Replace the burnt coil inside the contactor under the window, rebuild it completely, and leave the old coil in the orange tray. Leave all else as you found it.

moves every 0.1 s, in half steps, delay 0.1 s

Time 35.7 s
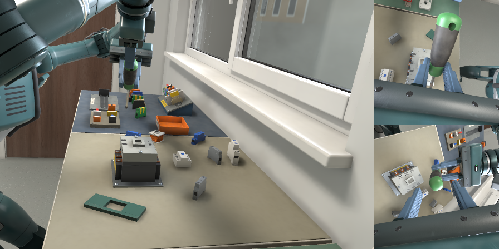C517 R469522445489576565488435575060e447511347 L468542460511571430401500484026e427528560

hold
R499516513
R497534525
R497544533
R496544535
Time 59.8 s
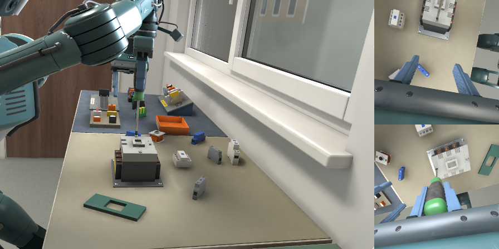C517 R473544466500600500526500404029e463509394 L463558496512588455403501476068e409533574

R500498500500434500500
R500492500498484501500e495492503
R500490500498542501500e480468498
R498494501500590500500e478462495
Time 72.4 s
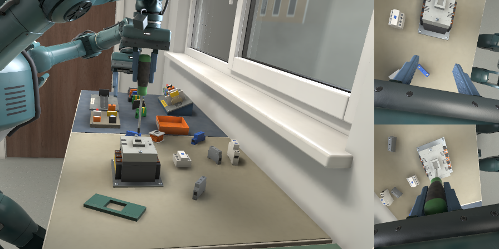C517 R476538455500600500400500496029e451493385 L463558496512588455403501476068e409533574

R508500469498614501500e472476482
R507500470498612501500e471476485
R508500471500612500500e479484482
R506502472500614500500e492498479
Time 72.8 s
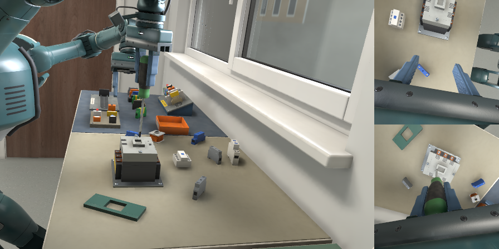C517 R478538449500600500432500573029e445487382 L463558496512588455403501476068e409533574

R506504472500614500500e499506477
R507502477500612500500e497504481
R504502481501612502500e499502484
R502502485501614502500e500504486
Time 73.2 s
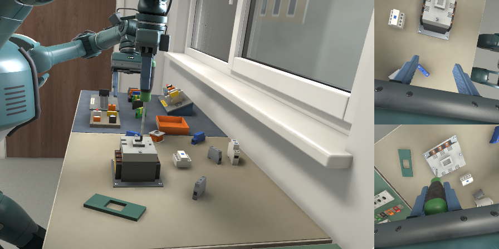C517 R480539443500600500511500599029e443487377 L463558496512588455403501476068e409533574

R502504489498614501500e502506489
R500504493498606501500e498500497
R501502497500564500500
R499500498500522500500
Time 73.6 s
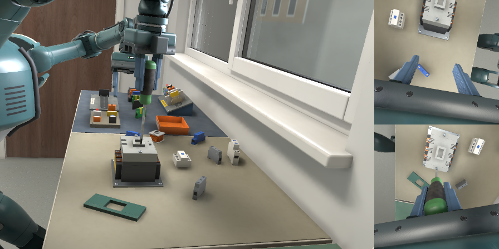C517 R480540441500600500579500561029e443488375 L463558496512588455403501476068e409533574

hold
hold
R500508500
R502518499
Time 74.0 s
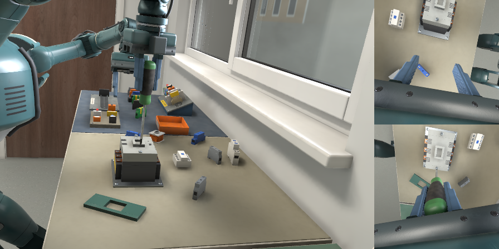C517 R480540441500600500581500558029e443488375 L463558496512588455403501476068e409533574

R502518499
R500514500
R500514500
R500514500500492500500
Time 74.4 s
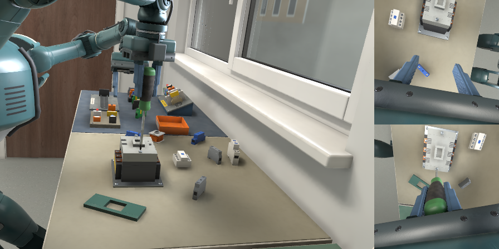C517 R480544440500600500581501558029e444489374 L463558496512588455403501476068e409533574

R500510500502452499500
R500508500500410500500e521524489
R503508501500390500500e524526489
R503508501500386500500e525530491
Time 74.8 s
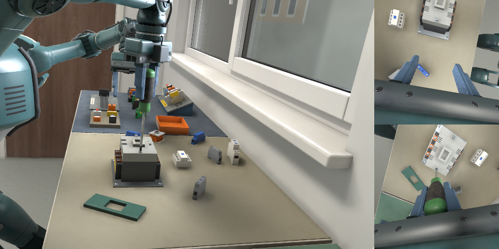C517 R480544441500600500547500588029e446491373 L463558496512588455403501476068e409533574

R501508502500386500500e525532491
R501508502500386500500e523530492
R501506502500384500500e522528493
R500506500501384502500
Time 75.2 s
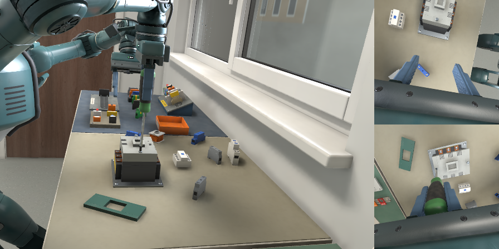C517 R480545441500600499464501593029e451497371 L463558496512588455403501476068e409533574

R500506500501386502500e520530494
R500506500500386500500
R500506500500386500500e517526497
R500506500500386500500
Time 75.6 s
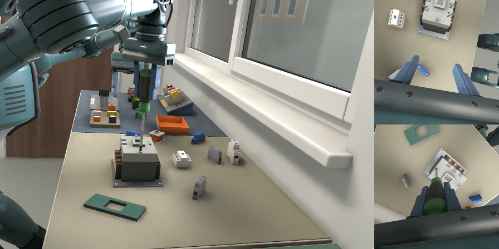C517 R480545441500600500405500532029e456503371 L463558496512588455403501476068e409533574

R500506500500386500500e516526499
R500506500500384500500
R500506500500386500500e514526500
R502506499500386500500
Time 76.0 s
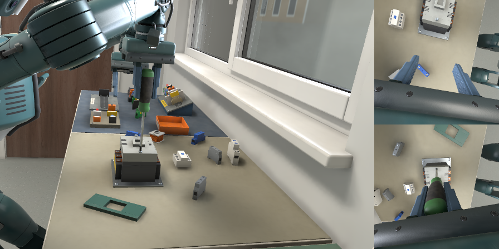C517 R480545441500600500414500449029e459509371 L463558496512588455403501476068e409533574

R502506499500384500500e502508496
R502506499500386500500e499500498
R500508500500386500500e498500497
R500508500500386500500e501502497
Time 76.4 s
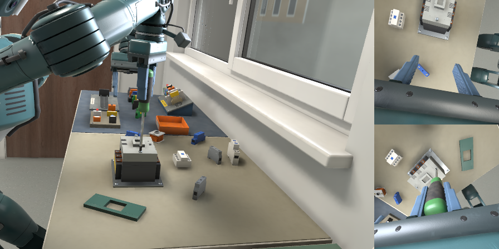C517 R480545441500600500483500401029e460511371 L463558496512588455403501476068e409533574

R502508499500384500500e502504499
R502508499500392500500e501502497
R502508499500434500500e501502497
R502508499500476500500
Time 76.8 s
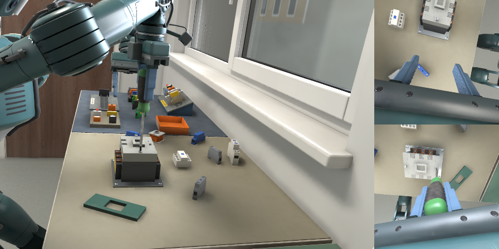C517 R480545441500600500559500419029e460511371 L463558496512588455403501476068e409533574

hold
hold
R501498502
R501490502500508500500
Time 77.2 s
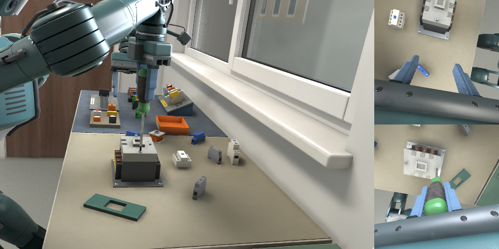C517 R480545441500600500563500422029e460511370 L463558496512588455403501476068e409533574

R499488503500548500500
R498494501500592500500e486476500
R498498501500610500500
R500498500500612500500e485474498
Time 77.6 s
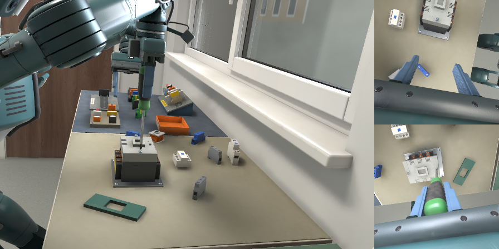C517 R480543441499600500520500402029e459508371 L463558496512588455403501476068e409533574

R500500500500612500500
R500500500500614500500e482474502
R500500500498614501500
R501498502500614500500e482474505
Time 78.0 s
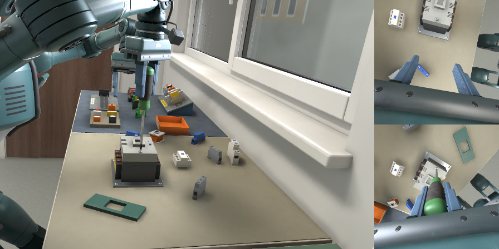C517 R480543441500600500439500421029e455503371 L463558496512588455403501476068e409533574

R501500502500612500500
R500500500501612502500e479472504
R502500499501614502500
R500498500500614500500e478472507
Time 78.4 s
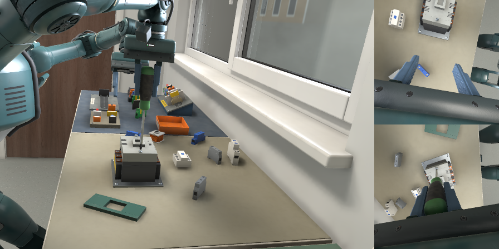C517 R480543441500600500400500496029e451497372 L463558496512588455403501476068e409533574

R500500500498612501500
R500500500498612501500e474470512
R502500499500614500500
R499498498500614500500e486486504
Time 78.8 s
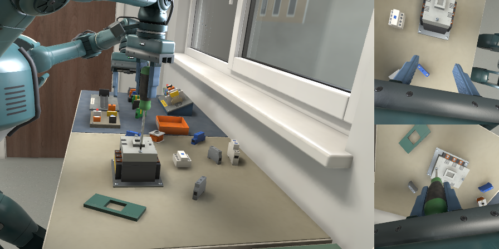C517 R480543441500600500432500573029e446491374 L463558496512588455403501476068e409533574

R501498497501612502500e499498498
R501500497501612502500e499500498
R500500500500614500500e498498501
R500500500498614501500e500502500
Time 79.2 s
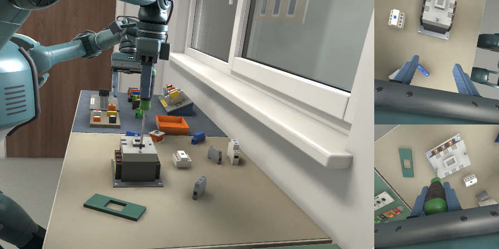C517 R480543441499600500511500599029e444489374 L463558496512588455403501476068e409533574

R499500498500614500500e502502499
R499500498500606500500e499498498
R500498500500564500500
R500500500500522500500
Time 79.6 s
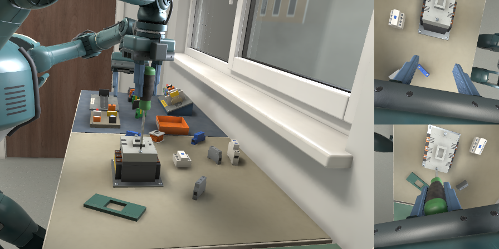C517 R480543440500600500579500562029e444489374 L463558496512588455403501476068e409533574

hold
hold
R500506500
R500514500500492500500
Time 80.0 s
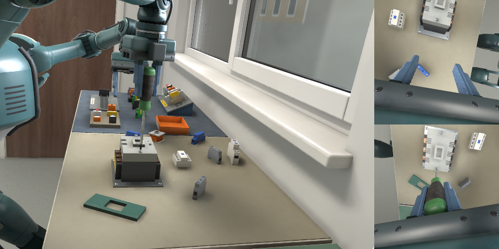C517 R480543440500600500581500558029e444488374 L463558496512588455403501476068e409533574

R500512500500452500500
R500504500500410500500
R501504502500390500500e524530489
R501504502500386500500
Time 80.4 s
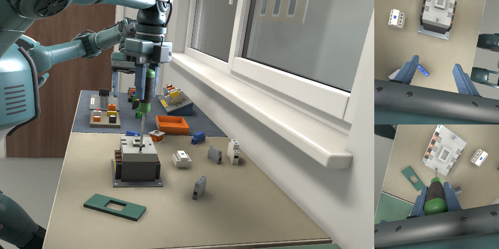C517 R480545440500600500547500588029e447492372 L463558496512588455403501476068e409532574

R500504500500386500500e523528492
R500504500501386502500
R500504500500384500500e520528494
R500504500500384500500
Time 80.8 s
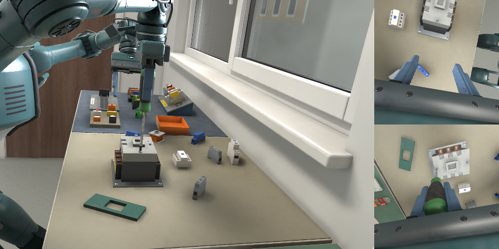C517 R480545441500600500464500593029e452498371 L463558496512588455403501476068e409532574

R500504500500386500500e518526498
R500504500500386500500
R498504501500386500500e518526498
R500504500500384500500
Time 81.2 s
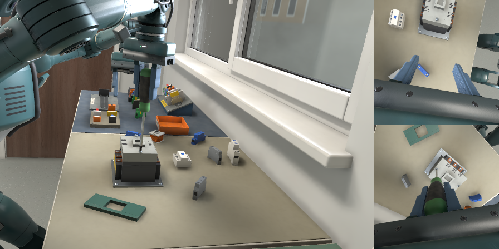C517 R480545441500600500406500533029e456504370 L463558496512588455403501476068e409533574

R500504500500384500500e514524500
R500504500500386500500
R500504500500384500500e514522503
R500504500500384500500e510516501
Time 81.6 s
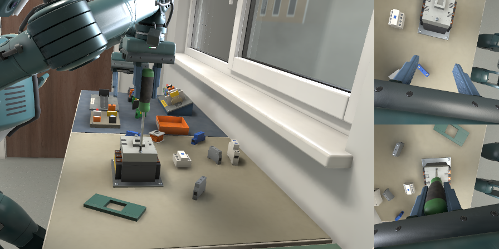C517 R480544441500600500414500449029e459509371 L463558496512588455403501476068e409533574

R500504500500386500500e502504499
R500504500500386500500
R500504500500384500500e501502497
R500504500500384500500e499500498
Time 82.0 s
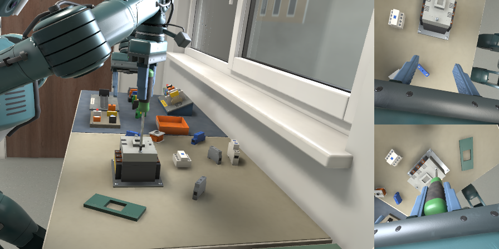C517 R480544441499600500483500401029e460511371 L463558496512588455403501476068e409533574

R500504500502386499500e498500497
R500502500500394500500e499500498
R500496500500434500500
R500488500500484500500
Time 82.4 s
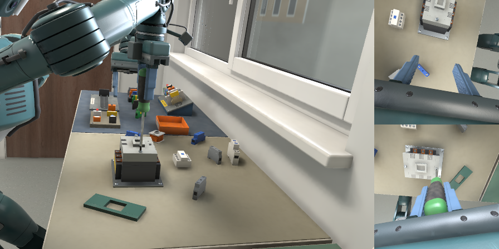C517 R480544441500600500559500419029e460511371 L463558496512588455403501476068e409533574

R500488500500544500500
R498494501500590500500e487478499
R500500500500610500500
R500500500500612500500e485474498
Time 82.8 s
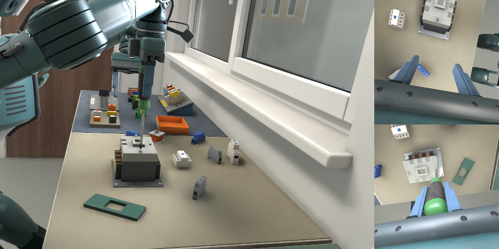C517 R480543441500600500521500402029e459508371 L463558496512588455403501476068e409533574

R501500502500614500500
R498498501500614500500e482472502
R500500500500612500500
R500498500500612500500e481474503
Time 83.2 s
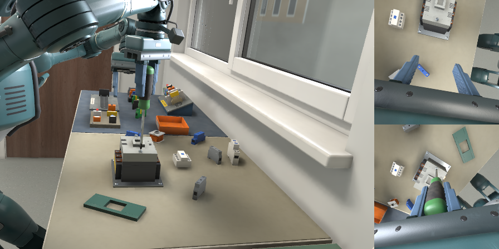C517 R480543441500600500438500421029e455503371 L463558496512588455403501476068e409533574

R500500500501612502500
R501498502501614502500e482474505
R500500500498614501500
R500500500498612501500
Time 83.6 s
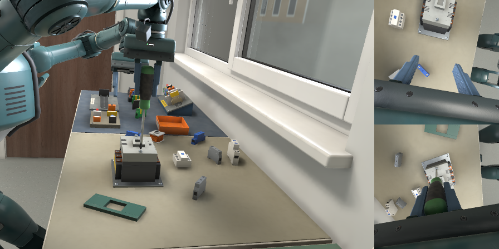C517 R480543441500600500400500496029e451497371 L463558496512588455403501476068e409533574

R500500500500612500500
R502498499500614500500e478474507
R500498500500614500500
R500500500500612500500e474472512
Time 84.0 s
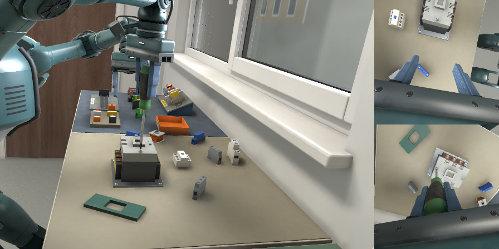C517 R480543441500600500432500573029e447492373 L463558496512588455403501476068e409533574

R502500499501612502500e483484506
R502498499500614500500e496498500
R501500497500614500500
R499500498500612500500e501502497
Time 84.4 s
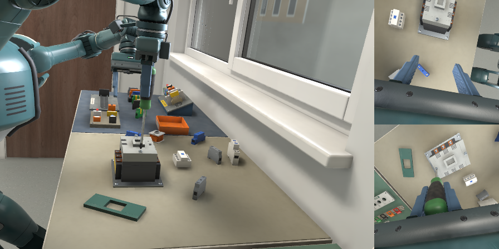C517 R480543441500600500512500599029e444489374 L463558496512588455403501476068e409533574

R499500498500612500500e505504497
R501500497501606502500e505504497
R500500500501566502500
R500500500
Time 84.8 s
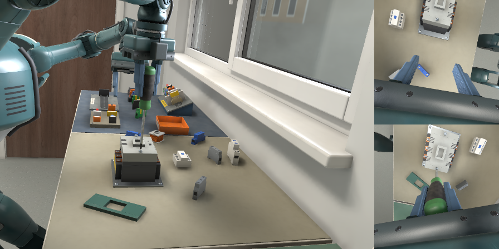C517 R480543440500600500579500562029e444489374 L463558496512588455403501476068e409533574

R500498500500504500500
hold
R500500500
R500502500
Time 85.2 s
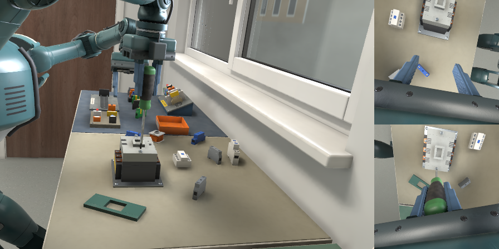C517 R480543440500600500582500558029e444489374 L463558496512588455403501476068e409533574

R500510500
R500516500500492500500
R500512500500452500500
R500506500500408500500
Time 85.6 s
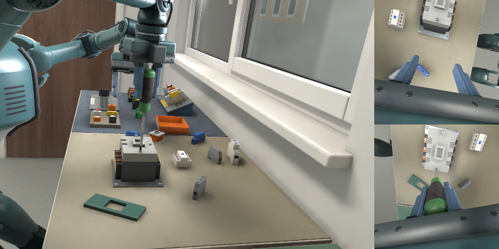C517 R480544440500600500577500564029e445490373 L463558496512588455403501476068e409533574

R501506502500390500500e525528491
R501506502500386500500
R501506502500384500500e522528493
R500506500500386500500
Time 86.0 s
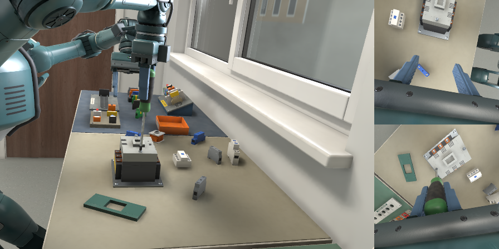C517 R480544441500600500506500600029e450495372 L463558496512588455403501476068e409533574

R500506500500386500500
R500506500500386500500e521528496
R500506500500386500500
R500506500500384500500e516524499
